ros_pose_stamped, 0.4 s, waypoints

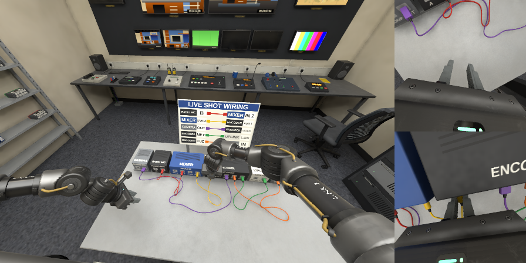R 549 -36 63, 16 0 -99, -1 -100 0, 13. L 366 332 131, 28 -25 -93, -64 -77 1, 32. Base. Camera 134 8 799, 74 7 -67, 9 -100 0
right_pose: {position: {x: 0.5495, y: -0.0365, z: 0.0627}, orientation: {x: 0.997, y: -0.004, z: 0.081, w: 0.000}}
right_gripper: {position: 0.0126}
left_pose: {position: {x: 0.3657, y: 0.3316, z: 0.1306}, orientation: {x: 0.923, y: -0.336, z: 0.176, w: 0.070}}
left_gripper: {position: 0.0324}
base: {forward: 0.0000, left: 0.0000, turn_left: 0.000}

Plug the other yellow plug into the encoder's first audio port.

right_pose: {position: {x: 0.5486, y: -0.0364, z: 0.0625}, orientation: {x: 0.997, y: -0.004, z: 0.082, w: 0.000}}
right_gripper: {position: 0.0316}
left_pose: {position: {x: 0.3657, y: 0.3315, z: 0.1306}, orientation: {x: 0.923, y: -0.336, z: 0.176, w: 0.070}}
